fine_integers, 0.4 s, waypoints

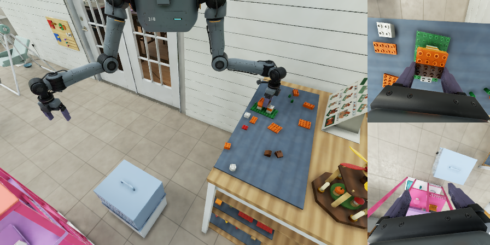R 415 -601 1006, 0 0 -100, 0 100 0, 94. L 133 634 938, 0 0 -100, -82 57 0, 63. Base. Camera 1125 180 1698, -71 -7 -70, -8 100 -2
41485,-60106,100582,0,-31413,-10,9400,13252,63366,93797,14505,-27857,-6,6255,0,0,0

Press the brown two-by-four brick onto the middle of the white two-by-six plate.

41470,-60194,100643,-1,-31415,2,9400,13248,63368,93797,14508,-27853,-21,7555,-1,6,0
